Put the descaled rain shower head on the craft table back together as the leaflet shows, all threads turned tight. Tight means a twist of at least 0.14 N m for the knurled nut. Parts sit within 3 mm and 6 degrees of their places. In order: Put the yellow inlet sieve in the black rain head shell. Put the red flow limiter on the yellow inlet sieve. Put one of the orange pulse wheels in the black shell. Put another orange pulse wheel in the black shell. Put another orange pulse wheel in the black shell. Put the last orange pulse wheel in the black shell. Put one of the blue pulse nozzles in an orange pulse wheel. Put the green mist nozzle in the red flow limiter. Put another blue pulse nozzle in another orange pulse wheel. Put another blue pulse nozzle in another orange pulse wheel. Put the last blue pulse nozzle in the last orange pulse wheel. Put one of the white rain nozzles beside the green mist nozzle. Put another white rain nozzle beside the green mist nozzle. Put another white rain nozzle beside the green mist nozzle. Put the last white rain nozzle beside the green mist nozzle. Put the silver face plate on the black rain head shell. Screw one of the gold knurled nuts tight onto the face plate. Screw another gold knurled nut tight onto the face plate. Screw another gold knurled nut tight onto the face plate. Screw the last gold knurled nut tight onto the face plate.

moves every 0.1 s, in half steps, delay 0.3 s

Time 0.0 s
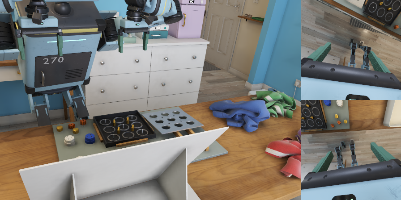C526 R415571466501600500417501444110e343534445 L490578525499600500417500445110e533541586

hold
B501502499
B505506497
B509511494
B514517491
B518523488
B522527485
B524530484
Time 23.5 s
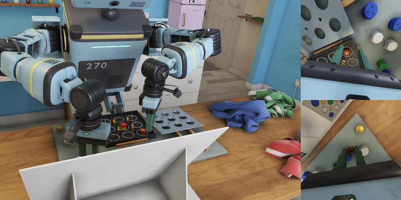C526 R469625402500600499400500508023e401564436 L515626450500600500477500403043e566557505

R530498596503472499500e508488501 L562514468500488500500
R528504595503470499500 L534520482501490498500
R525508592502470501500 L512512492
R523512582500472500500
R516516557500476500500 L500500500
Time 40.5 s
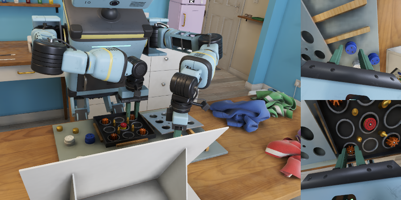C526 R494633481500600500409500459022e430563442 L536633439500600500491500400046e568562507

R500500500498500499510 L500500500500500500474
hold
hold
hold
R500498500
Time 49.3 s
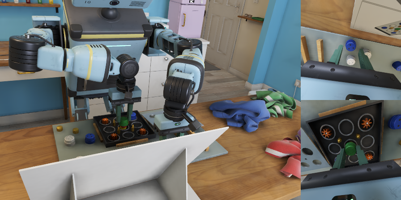C526 R487627463500600500409500459031e416561438 L528628419500600500408500461046e546566493

R500510500
R500510500
R500510500
R500508500
R500506500
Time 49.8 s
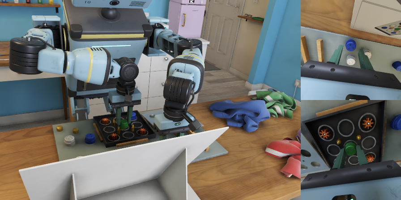C526 R487629463500600501409500459031e416562437 L528628419500600500408500461046e546566493

hold
hold
L500512500
L500522500
L500524500
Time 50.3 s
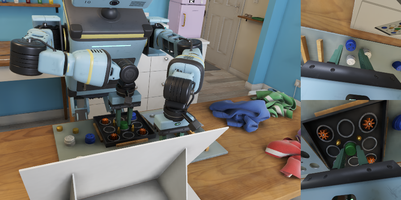C526 R487631463500600500409500459031e416563437 L528628419500600500408500461046e546566493

L501522498
L500518500
L500512500
hold
hold
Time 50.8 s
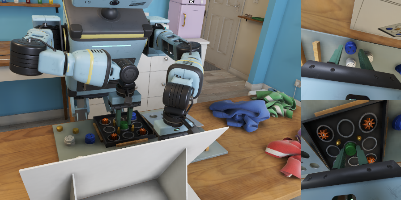C526 R487631463500600500409500459031e416563437 L528634419500600500408500461046e546569493

R500502500500500500510 L500500500500500500474
R500502500500500500509
hold
hold
R500496500
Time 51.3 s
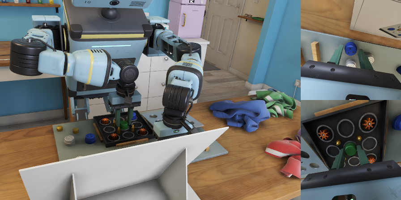C526 R487631463500600500409500459040e416563437 L528635419500600500408500461038e546570493

R500484500
R498470495 L500496500
R479464469 L500484500
R459466440500500500503 L498470504
R445476421 L486458522e526462511
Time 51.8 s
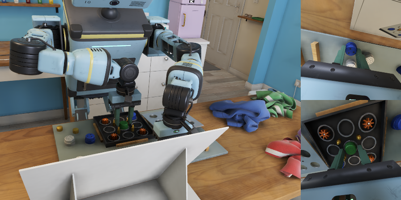C526 R487629463500600500409500459040e416563437 L528635419500600500408500461031e546570493

R442486409 L470454548500498500500
R448492405e439496499 L458464571
R457496400500500500503 L450480583500498500500
R468500394 L445494589
R483504394 L443502589
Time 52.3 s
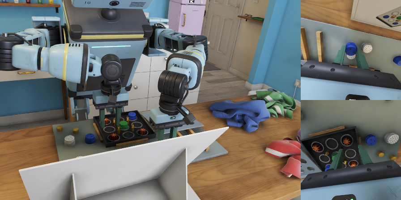C526 R475622444500600500409500459043e401560436 L524625425500600499408500460031e551563496

R508508398 L445506585502498501500e523488517
R527514409 L450512578e515492511
R530518437 L466518557e508498506
R524518467 L481518533
R513512486 L490512513
